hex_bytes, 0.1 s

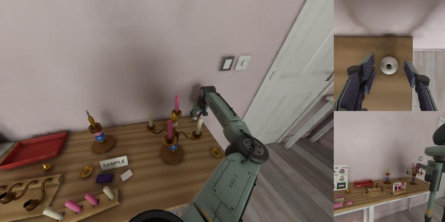R 215 522 647, -6 95 30, 98 0 22, 53. Base. Camera 561, 0 59 80, 100 0 0

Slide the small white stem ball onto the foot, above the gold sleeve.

7FC80281D8008008009E6800800800
